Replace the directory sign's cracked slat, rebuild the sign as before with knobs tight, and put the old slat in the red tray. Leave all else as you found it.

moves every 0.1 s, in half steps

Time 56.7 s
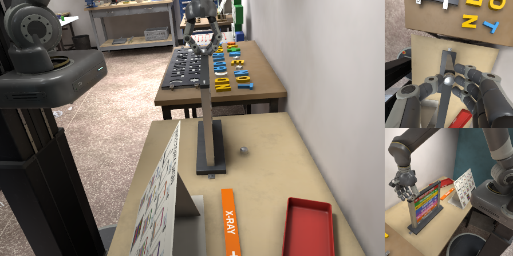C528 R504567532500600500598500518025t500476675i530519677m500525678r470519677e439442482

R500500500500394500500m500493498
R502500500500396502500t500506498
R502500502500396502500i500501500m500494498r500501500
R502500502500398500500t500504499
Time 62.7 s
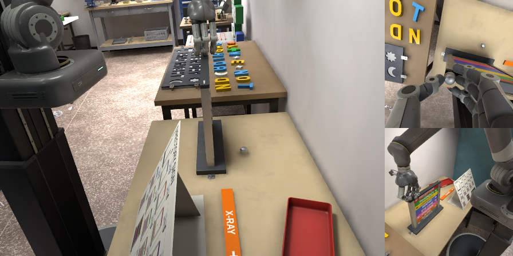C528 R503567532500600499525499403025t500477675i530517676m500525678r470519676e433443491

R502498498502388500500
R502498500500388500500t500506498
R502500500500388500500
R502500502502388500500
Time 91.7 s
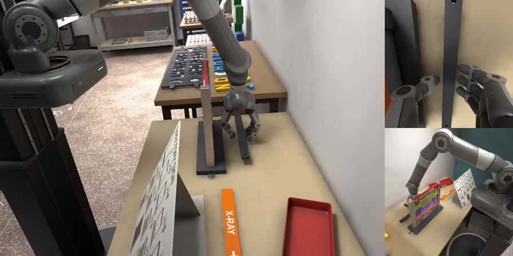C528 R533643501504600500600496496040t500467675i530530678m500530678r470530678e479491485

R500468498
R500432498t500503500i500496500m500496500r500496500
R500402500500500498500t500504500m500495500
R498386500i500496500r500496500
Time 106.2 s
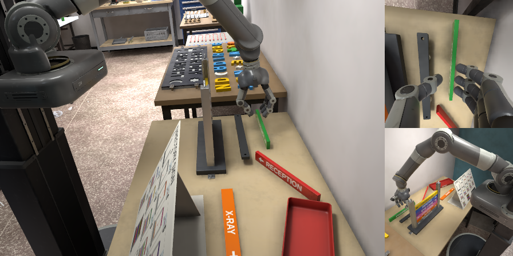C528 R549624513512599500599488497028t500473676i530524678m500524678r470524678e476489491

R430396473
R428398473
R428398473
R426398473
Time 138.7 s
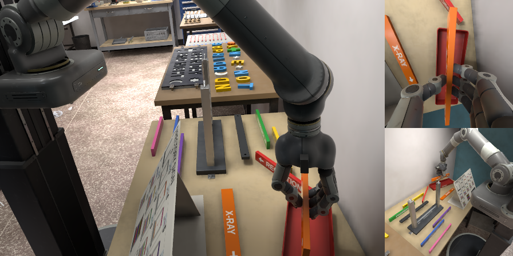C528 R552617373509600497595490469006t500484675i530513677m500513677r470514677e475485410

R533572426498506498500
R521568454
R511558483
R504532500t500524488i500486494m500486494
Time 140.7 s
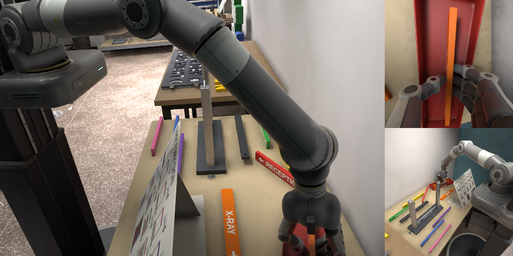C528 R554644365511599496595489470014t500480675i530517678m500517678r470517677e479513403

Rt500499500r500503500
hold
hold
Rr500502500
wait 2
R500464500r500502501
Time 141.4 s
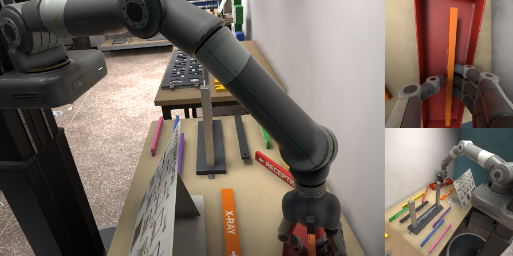C528 R554643365510599497595489470015t500480675i530518678m500518678r470519677e479512403

R492432507500498502500t500503500i500496500m500496500r500499501
R460432533503492510500t500504501i500495500m500495500r500497501
R426454563505488520500r500496500
R411468578508484524500t500504500m500497500r500495500
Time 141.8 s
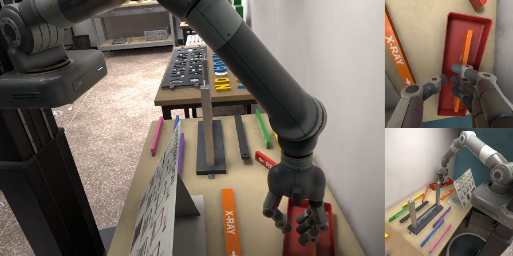C528 R543630374502600499597498476008t500483676i530514678m500514678r470517678e477496406

R404476583506482528500t500501500m500499500r500499500
R400480585506482528500t500507497i500496499m500496499r500497499
R402482585504484528500t500501500i500499500m500499500r500497500
R404484585504482530500t500505498i500498499m500498499r500497499
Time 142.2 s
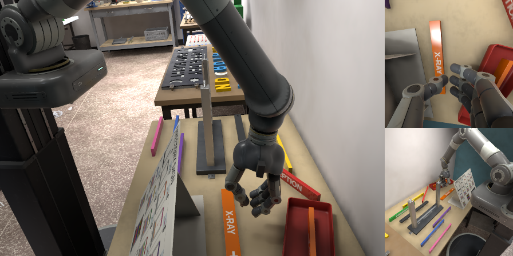C528 R521626393483599501598517489002t500487675i530511678m500511678r470513678e475482414

R409490581504482530500t500509496i500496498m500495498r500495498
R436518555502488522500t500499501i500501501m500501501r500500501
R466542528i500502501m500502501
R487534511
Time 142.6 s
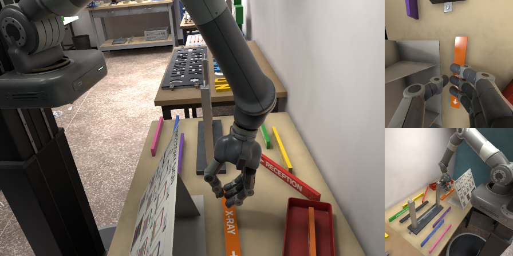C528 R508631403472596500596528497001t500487675i530511678m500512678r470513678e477481421

R496512502t500497501
hold
hold
R501520482500500502500
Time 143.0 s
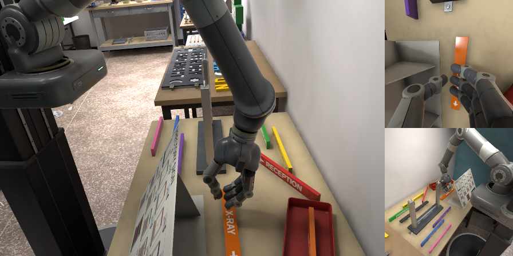C528 R508632403471596501596529497004t500485676i530512678m500512678r470513679e478482421

R502540466
R499548464
R500540472502498500500
R499532484
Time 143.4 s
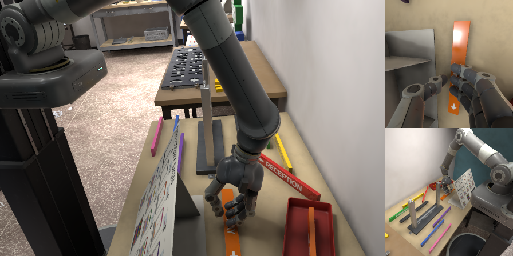C528 R508641396470595502595530497004t500485676i530512678m500512678r470513679e480491416

R504524498
R517514515
R530504530r500501500
R539502539
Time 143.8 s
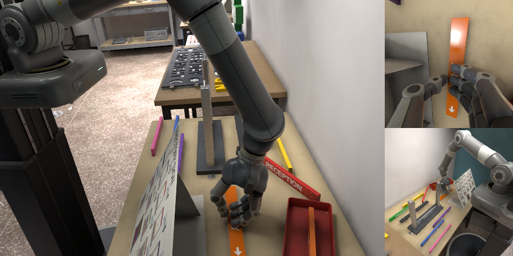C528 R513643399470595501595530497003t500485676i530511678m500511678r470511677e482495418

R539502539
R539502537i500502501m500502501r500503501
R539502539
R539502539m500503501r500503501
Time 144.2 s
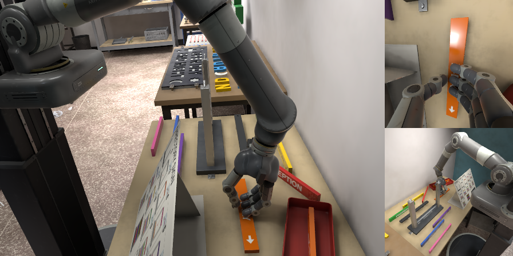C528 R521643408470595501595530497003t500485676i530511678m500511678r470511677e484498423

R539502539r500503501
R539502537i500503501r500504501
R539502537m500503501
R539502537
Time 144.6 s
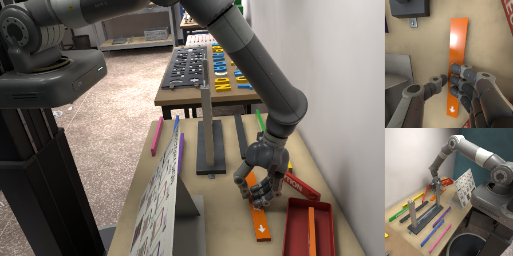C528 R530643415470595501595530497004t500485676i530512678m500512678r470512677e487502428

R537502536i500503501r500503502
R522502523m500503501
R507502510
hold
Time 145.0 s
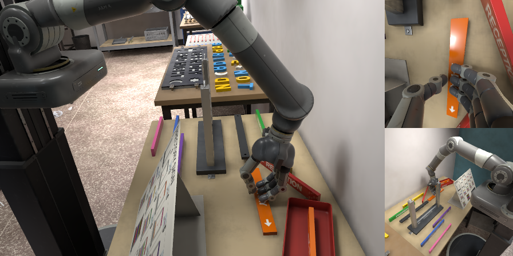C528 R534643419470595501595530497005t500485676i530513678m500513678r470512678e488505431

R500504502i500502501
R500498502
R500470502
R500442502500502500500i500501501m500501501r500503501
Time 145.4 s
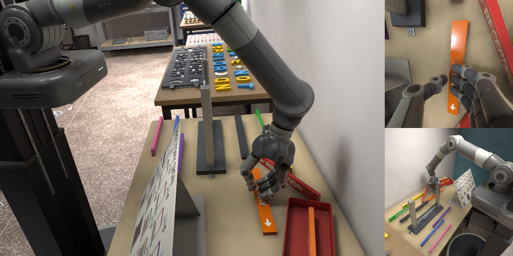C528 R534639419470596501595530497006t500485676i530514679m500515679r470515679e488503431

R500438500500510498500i500499500m500498500r500499500
R498454500500522498500i500498499r500498499
R500470498500542496500m500498499e487470481
R502480498500558494500
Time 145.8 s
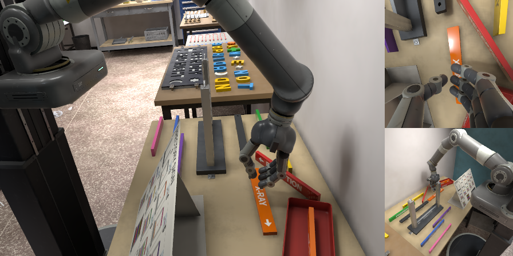C528 R534630420474596507593527474004t500485676i530513678m500513678r470513678e485493430

R500484496498564494500
R498486498498566494500
R500486500496566494500
R500486498496566494500
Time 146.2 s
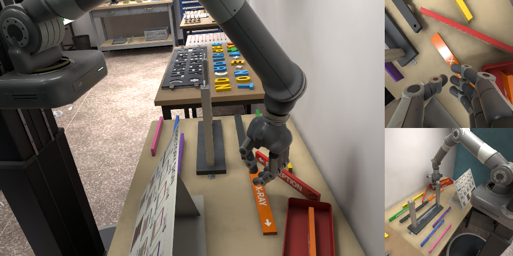C528 R534626419485598515570521431004t500485676i530513678m500512678r470513678e482486428

R500484500494566494500
R498486498494562494500
R500492500496536496500
hold
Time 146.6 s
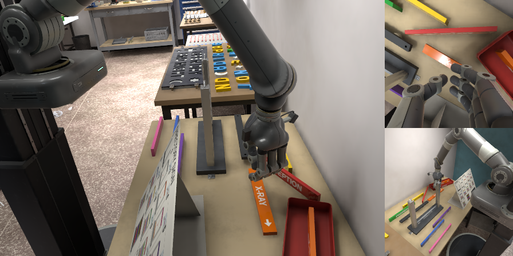C528 R534624419493599515542516411004t500485676i530513678m500513678r470513678e479480430

R500502500500502500500
hold
hold
Ri500501500
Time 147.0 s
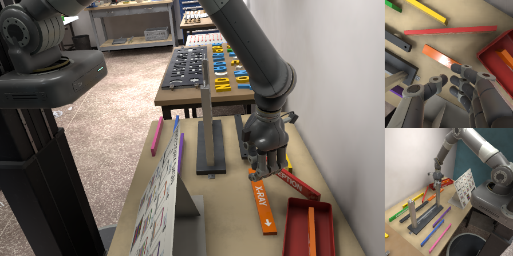C528 R534624419493599515541517410004t500485676i530513678m500513678r470513678e479480430

Rt500489505i500516505m500511504r500516505
Rt500464509i500550507m500536508r500554506
Rt500440505i500580497m500561504r500584495
Rt500432496i500587481m500566496r500584482
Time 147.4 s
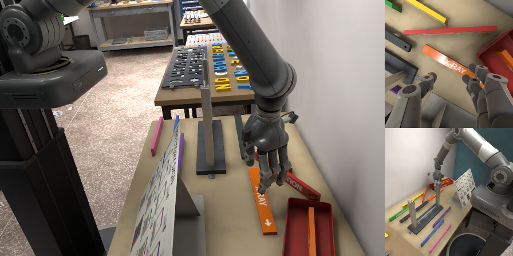C528 R534624419493599515541517410085t500448685i530571684m500555686r470574683e479480430

Rt500450492m500547492r500564473
hold
Rt500486495i500516489r500518487
Ri500512490
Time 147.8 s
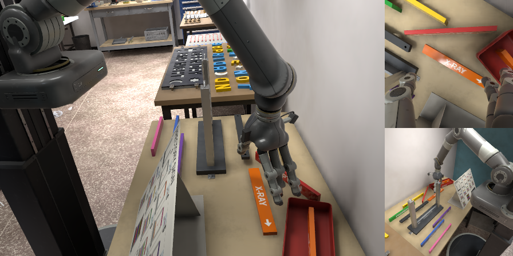C528 R534624419493599515541517410153t500409677i530618662m500590678r470623658e479480430

R500500498500502500500t500501499m500496500
R501500488500514500500t500511500m500488500
R504502478498528498500m500488500
R504504476496532498500t500511499m500489499
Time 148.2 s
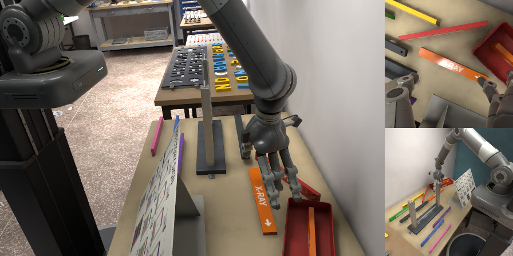C528 R535625416496599515528515405137t500418677i530624657m500578678r470625657e479480430

R501506482496532498500t500508499m500489499
R499506492496534500500t500507500m500489500
R500504496496534500500t500506500m500488500
R500502498496534498500t500507500m500487501
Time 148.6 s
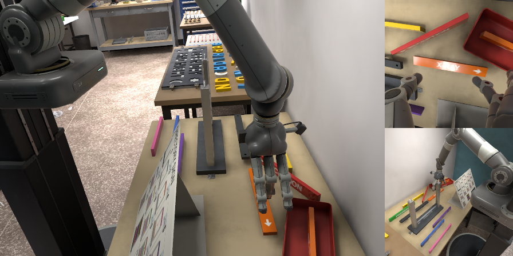C528 R535626414500599513503513401116t500426676i530625656m500565678r470625657e480480432

R500502496494534498500t500507499m500488500
R500502498496534500500t500508499m500488500
R502504500496534500500t500508500m500489500
R500504498496534500500t500509500m500488495
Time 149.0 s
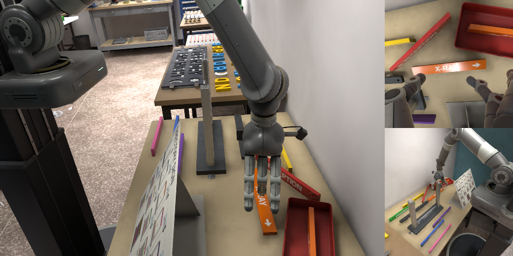C528 R535627413502600509476509403093t500434676i530625656m500551678r470625657e480480436

R500504498496532502500t500510500m500488490
R500504498496532502500t500510500m500488485
R500504500494534502500t500510500m500490486
R500504500494534502500t500510500m500496493
